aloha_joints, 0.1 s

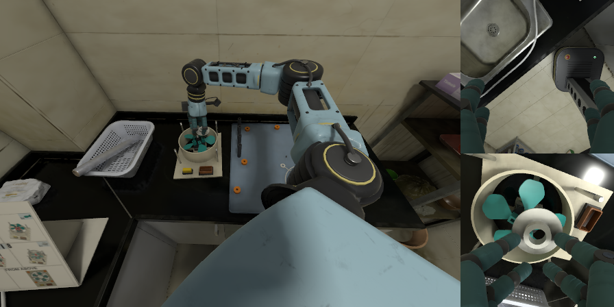R joints 93 60 -97 86 98 -79 -130, 529 -325 157, 5 14 -99, -90 44 2, 36, tips 19 -26 131, 19 26 131, -19 14 128, -19 -14 128. L joints 91 114 -54 136 -62 115 -62, 231 392 330, 0 0 -100, 0 -100 0, 112, tips 19 66 131, 19 -66 131, -19 -66 131, -19 66 131. Torso joints 670. Base. Head -48 51. Camera 103 -56 599, 42 -46 -78, -74 -67 0
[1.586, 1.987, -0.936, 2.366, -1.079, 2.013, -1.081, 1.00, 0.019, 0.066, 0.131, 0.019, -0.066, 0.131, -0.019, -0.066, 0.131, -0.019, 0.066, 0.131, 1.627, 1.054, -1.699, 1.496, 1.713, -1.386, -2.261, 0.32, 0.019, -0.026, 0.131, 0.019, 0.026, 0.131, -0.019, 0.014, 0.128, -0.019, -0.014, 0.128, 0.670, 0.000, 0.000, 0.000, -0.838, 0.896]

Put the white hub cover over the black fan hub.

[1.587, 1.988, -0.935, 2.366, -1.077, 2.014, -1.081, 1.00, 0.019, 0.066, 0.131, 0.019, -0.066, 0.131, -0.019, -0.066, 0.131, -0.019, 0.066, 0.131, 1.578, 0.938, -1.696, 1.354, 1.702, -1.337, -2.280, 0.19, 0.019, -0.017, 0.129, 0.019, 0.012, 0.127, -0.019, 0.014, 0.128, -0.019, -0.014, 0.128, 0.670, 0.000, 0.000, 0.000, -0.837, 0.896]
